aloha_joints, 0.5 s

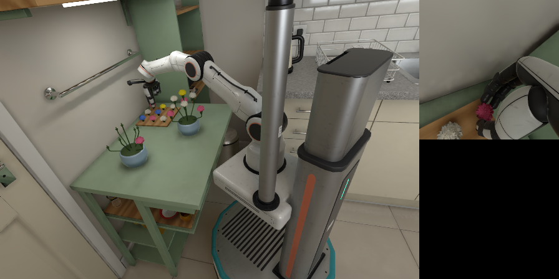R joints -5 55 50 -37 49 28, 916 37 56, 3 0 -100, 93 -37 3, 31, tips 21 40 176, 34 92 178, 9 92 177, -14 59 82, -30 59 74. Torso joints 383. Base. Camera -313 560 633, 64 -50 -58, -67 -74 -11
[-0.093, 0.959, 0.876, -0.654, 0.852, 0.491, 0.22, 0.021, 0.040, 0.176, 0.034, 0.092, 0.178, 0.009, 0.092, 0.177, -0.014, 0.059, 0.082, -0.030, 0.059, 0.074, 0.383, 0.000, 0.000, 0.000]

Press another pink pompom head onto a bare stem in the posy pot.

[-0.163, 0.751, 1.094, -0.696, 0.873, 0.555, 0.12, 0.023, 0.060, 0.171, 0.032, 0.081, 0.175, 0.009, 0.084, 0.175, -0.015, 0.061, 0.079, -0.030, 0.059, 0.072, 0.383, 0.000, 0.000, -0.001]
